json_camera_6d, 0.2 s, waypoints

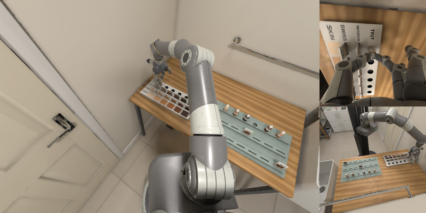R 5 -213 1099, 5 49 87, 56 -74 38, 10, tips 0 -18 175, 30 96 176, 0 16 177, -30 95 176. Base. Camera 894, 0 -55 -84
{"arm": {"position": [0.005, -0.213, 1.099], "rotation": [-0.826, -0.471, 0.311, 0.562, -0.735, 0.378], "gripper": 0.010, "thumb": [0.000, -0.018, 0.175], "index": [0.030, 0.096, 0.176], "middle": [0.000, 0.016, 0.177], "ring": [-0.030, 0.095, 0.176]}, "base": [0.000, 0.000, 0.000]}

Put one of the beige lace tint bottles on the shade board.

{"arm": {"position": [0.005, -0.209, 1.106], "rotation": [-0.826, -0.471, 0.310, 0.562, -0.736, 0.377], "gripper": 0.000, "thumb": [0.000, -0.005, 0.170], "index": [0.030, 0.096, 0.176], "middle": [0.000, -0.005, 0.168], "ring": [-0.030, 0.095, 0.177]}, "base": [0.000, 0.000, 0.000]}
